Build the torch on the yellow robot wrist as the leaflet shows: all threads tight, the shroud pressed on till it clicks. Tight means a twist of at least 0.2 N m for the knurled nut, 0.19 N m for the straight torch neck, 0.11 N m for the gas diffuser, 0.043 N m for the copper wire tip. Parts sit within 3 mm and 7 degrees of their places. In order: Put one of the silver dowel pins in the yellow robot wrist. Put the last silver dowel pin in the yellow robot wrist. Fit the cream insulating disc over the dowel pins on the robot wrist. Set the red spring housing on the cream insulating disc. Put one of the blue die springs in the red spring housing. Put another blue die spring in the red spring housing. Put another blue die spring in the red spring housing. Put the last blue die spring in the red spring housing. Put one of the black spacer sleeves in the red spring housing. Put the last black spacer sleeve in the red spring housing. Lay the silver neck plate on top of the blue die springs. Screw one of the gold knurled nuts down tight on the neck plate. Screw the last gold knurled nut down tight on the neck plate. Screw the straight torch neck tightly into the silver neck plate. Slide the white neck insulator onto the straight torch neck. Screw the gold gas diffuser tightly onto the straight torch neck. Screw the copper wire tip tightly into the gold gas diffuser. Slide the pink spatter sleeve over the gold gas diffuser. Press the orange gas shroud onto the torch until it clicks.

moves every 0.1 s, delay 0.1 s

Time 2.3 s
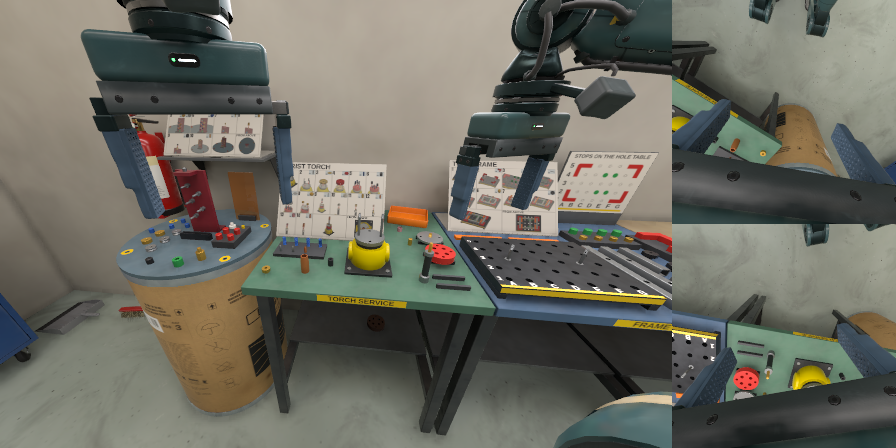C526 R557531325500600500404500471110e607497273 L471520303500600501405500470110e421478248 E482526

hold
R500499500 L500499500
R500495500e500495500 L500495500e500495500
R500490500e500490500 L500490500e500489500
R500486500e500485500 L500486500e500485500
R500482500e500482500 L500482500e500482500
R500478500e499479500 L500478500e500480500
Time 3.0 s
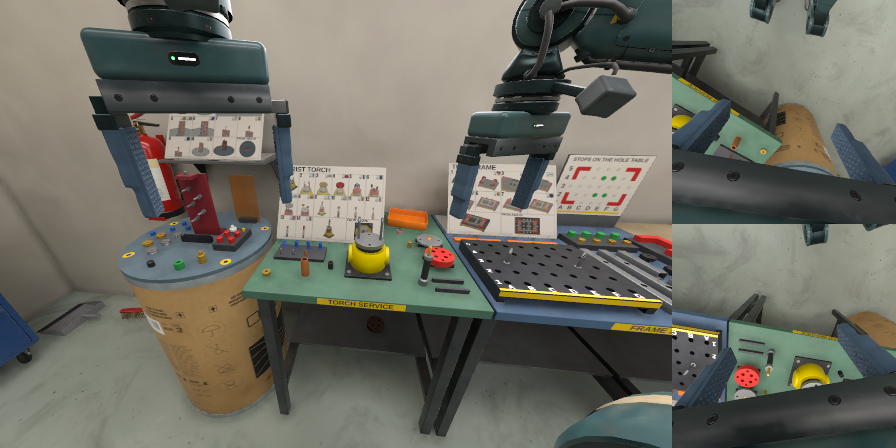C526 R557531325500600500404500471110e607497273 L471519303500600501405500470110e421478248 E482526

R500474500e498477500 L500474500e501479500
R500475500e499478500 L500475500e501479500
R500479500e500479500 L500479500e500479500
R500481500e500480500 L500481500e500479500
R500480500e500480500 L500480500e500480500
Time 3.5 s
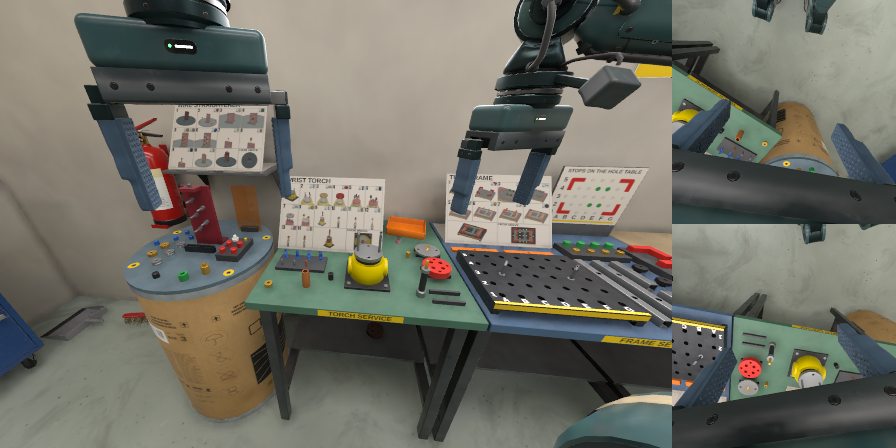C526 R557529325500600500404500471110e607496273 L471518303500600501405500470110e421478248 E482526

R500481500e500481500 L500481500e500480500
R500480500e500480500 L500480500e500480500
R500479500e500479500 L500479500e500480500
R500480500e500480500 L500480500e500480500
R500482500e501481500 L500482500e500480500
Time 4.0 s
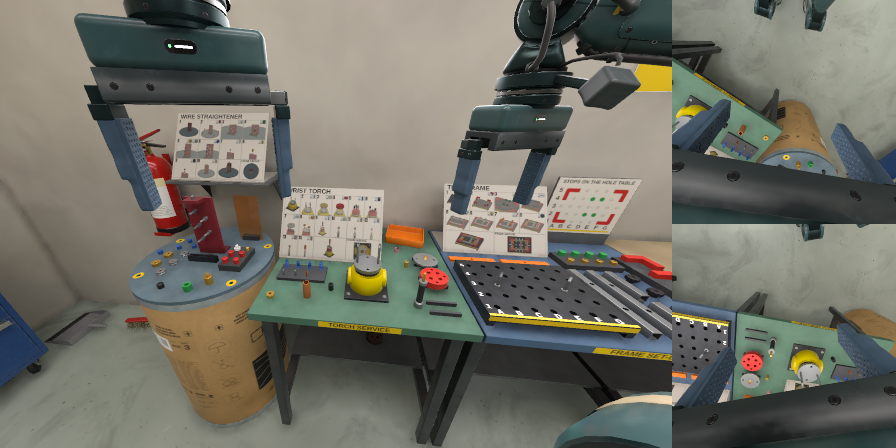C526 R557529325500600500404500471110e607496273 L471518303500600501405500470110e421478248 E482526

R500481500e500480500 L500481500e500480500
R500479500e500479500 L500479500e500480500
R500480500e500480500 L500480500e500480500
R500481500e500481500 L500481500e500480500
R500481500e500480500 L500481500e500480500
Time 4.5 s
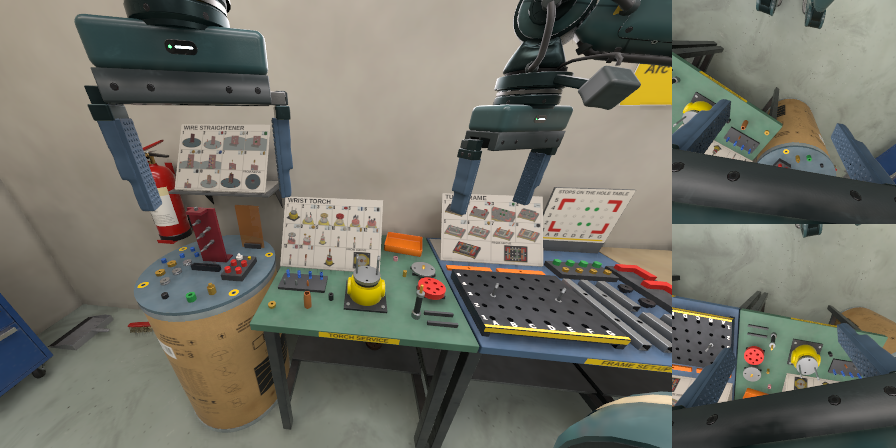C526 R557529325500600500404500471110e607496273 L471518303500600501405500470110e421478248 E482526

R500480500e500480500 L500479500e500480500
R500480500e500480500 L500480500e500480500
R500481500e500481500 L500481500e500480500
R500481500e500481500 L500481500e500480500
R500481500e500481500 L500481500e500481500
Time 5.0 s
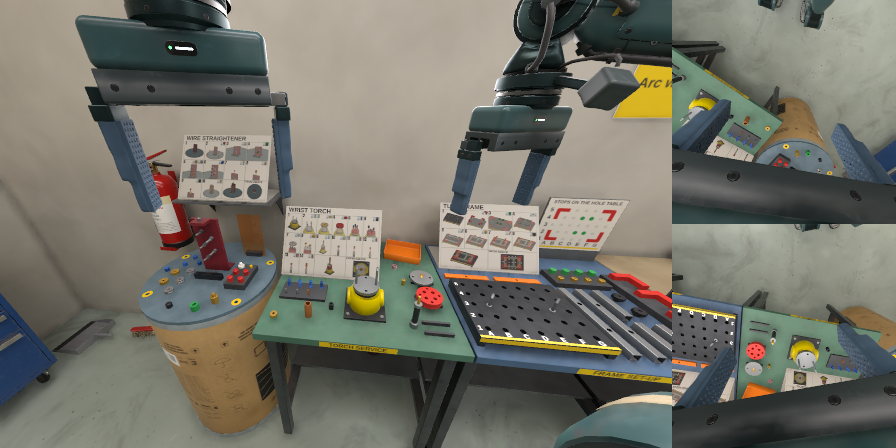C526 R557530325500600500404500471110e607496273 L471518303500600501405500470110e421478248 E482526

R500481500e500481500 L500481500e499481500
R500484500e501482500 L500484500e499481500
R500489500e502485500 L500489500e498483500
R500494500e502491500 L500494500e499490500
hold
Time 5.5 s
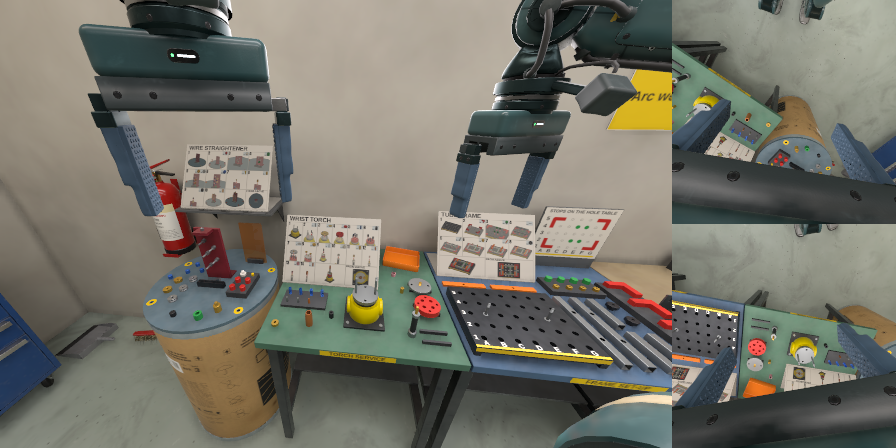C526 R557531325500600500404500471110e607497273 L471519303500600501404500470110e421478248 E482526

hold
hold
hold
B502500499
B508498494
B518495486
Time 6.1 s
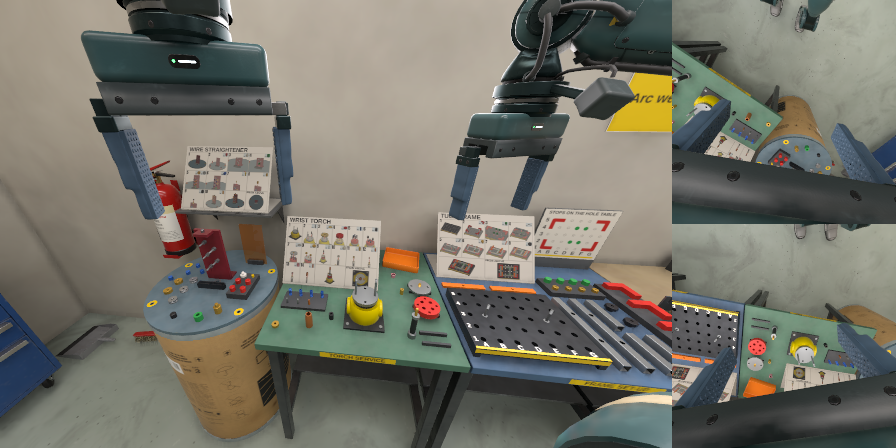C526 R557531325500600500404500471110e607497273 L471520303500600501405500470110e421478248 E482526

B529491477
B539488469
B547486463
B554484458
B558483455
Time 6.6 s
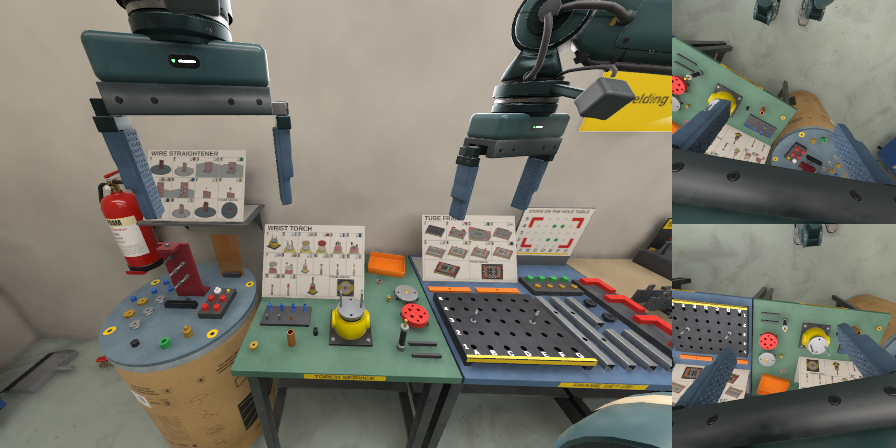C526 R557531325500600500404500471110e607497273 L471520303500600501405500470110e421478248 E482526

B561482452
B562481451
B561481452
B558482454
B554483458
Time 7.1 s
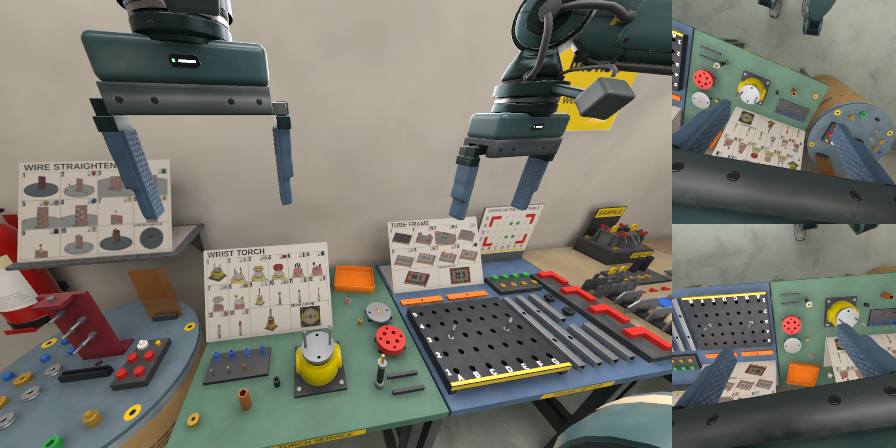C526 R557531325500600500404500471110e607497273 L471520303500600501405500470110e421478248 E482526

B547485463
B539488469
B530492476
B520495484
B509498492
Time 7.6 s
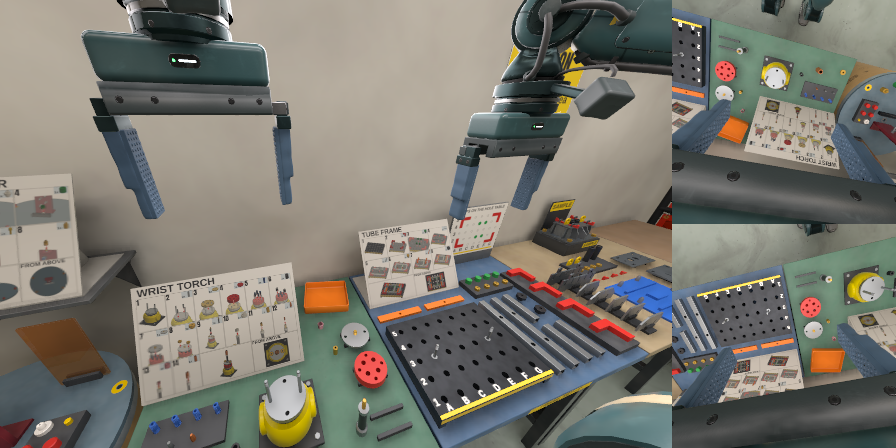C526 R557532325500600500404500471110e607497273 L471520303499600500405500470110e420478247 E482526

hold
hold
hold
R500500501
hold
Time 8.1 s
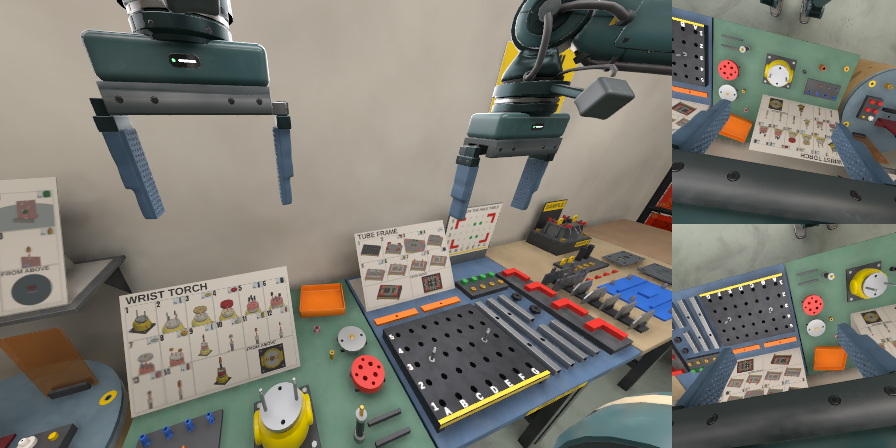C526 R557531325500600500404500471110e607497274 L471520303500600501405500470110e421478248 E482526

hold
hold
E503504
E519524
E541553
